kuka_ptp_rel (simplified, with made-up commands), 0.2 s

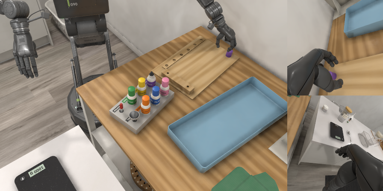R joints 120 51 -105 106 -102 71 -123, 517 -219 317, 0 0 -100, 100 0 0, 96, tips 15 -12 123, 21 106 124, 4 106 125, -13 107 122, -28 104 102. L joints 71 94 -86 76 67 -46 49, 364 734 117, 0 0 -100, -61 -80 0, 44, tips 15 -17 124, 24 -77 125, 6 -76 126, -10 -40 66, -21 -40 59. Torso joints 312. Base. Camera 1396 43 1081, -62 14 -77, 22 98 0

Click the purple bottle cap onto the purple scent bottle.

L: PTP_REL {A1 -2.10, A2 -0.98, A3 -1.39, A4 -8.95, A5 7.66, A6 5.22, A7 -8.10}
L: GRIP(44.2)
